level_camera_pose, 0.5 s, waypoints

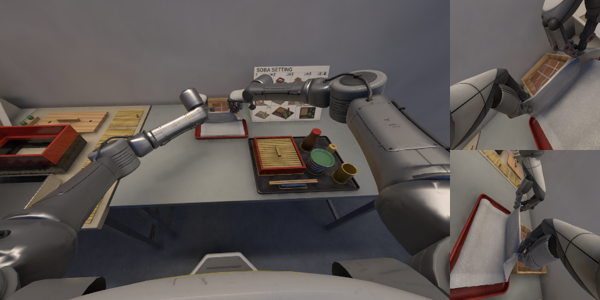R 56 521 715, 3 95 30, -91 -9 39, 0, tips 18 44 133, 25 60 135, 6 55 133, -11 54 131. L -117 530 708, -7 97 23, -15 22 -96, 0, tips 17 -42 135, 26 -56 136, 7 -57 136, -11 -51 131. Base. Head -3 50. Camera 1451, 0 77 64, 100 0 0
R514630429503595530409491539000t500500500i500500500m500500500r500500500 L471633427493597523485522404000t500500500i500500500m500500500r500500500 B500500500 E500500

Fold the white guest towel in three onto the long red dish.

R515634424503594534409488539000t501515494i498489495 L471636422494594533485532406000t503477491i496513495m499507496r500499500
